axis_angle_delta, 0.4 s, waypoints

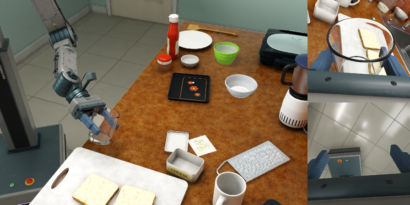R 725 -239 223, 0 0 -100, 0 -100 0, 110. L 661 462 116, 82 49 -31, 58 -69 44, 78. Camera 1413 436 793, -76 18 -62, 24 97 -1

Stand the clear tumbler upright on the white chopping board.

right position: 0.0 0.0 0.0; rotation: 0.63 -0.75 -0.20 0.1
left position: 3.6 -6.4 -1.7; rotation: 0.77 0.42 -0.47 20.8; gripper: 6.8
